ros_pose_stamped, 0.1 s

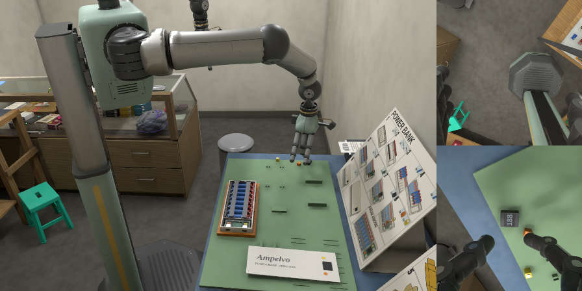R 629 -190 64, 0 0 -100, -73 -69 0, 33, tips 0 -26 145, 23 99 132, 0 24 147, -23 102 130. L 414 299 302, 0 0 -100, 0 -100 0, 126, tips 0 76 145, 23 -74 147, 0 -74 147, -23 -74 147. Base. Camera 0 -1123 735, 26 83 -50, 94 -34 -7
right_pose: {position: {x: 0.6291, y: -0.1905, z: 0.0644}, orientation: {x: 0.918, y: -0.396, z: 0.000, w: 0.001}}
right_gripper: {position: 0.0328}
right_thumb: {thumb_x: 0.0000, thumb_y: -0.0262, thumb_z: 0.1453}
right_index: {index_x: 0.0230, index_y: 0.0993, index_z: 0.1321}
right_middle: {middle_x: 0.0000, middle_y: 0.0244, middle_z: 0.1466}
right_ring: {ring_x: -0.0230, ring_y: 0.1016, ring_z: 0.1301}
left_pose: {position: {x: 0.4143, y: 0.2991, z: 0.3019}, orientation: {x: 1.000, y: 0.000, z: -0.001, w: 0.001}}
left_gripper: {position: 0.1261}
left_thumb: {thumb_x: 0.0000, thumb_y: 0.0757, thumb_z: 0.1449}
left_index: {index_x: 0.0230, index_y: -0.0741, index_z: 0.1465}
left_middle: {middle_x: 0.0000, middle_y: -0.0741, middle_z: 0.1465}
left_ring: {ring_x: -0.0230, ring_y: -0.0741, ring_z: 0.1465}
base: {forward: 0.0000, left: 0.0000, turn_left: 0.000}

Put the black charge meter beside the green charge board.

right_pose: {position: {x: 0.6299, y: -0.1929, z: 0.0535}, orientation: {x: 0.906, y: -0.423, z: 0.003, w: -0.001}}
right_gripper: {position: 0.0331}
right_thumb: {thumb_x: 0.0000, thumb_y: -0.0267, thumb_z: 0.1455}
right_index: {index_x: 0.0230, index_y: 0.1023, index_z: 0.1293}
right_middle: {middle_x: 0.0000, middle_y: 0.0242, middle_z: 0.1470}
right_ring: {ring_x: -0.0230, ring_y: 0.1028, ring_z: 0.1294}
left_pose: {position: {x: 0.4146, y: 0.2992, z: 0.3019}, orientation: {x: 1.000, y: 0.000, z: -0.001, w: 0.000}}
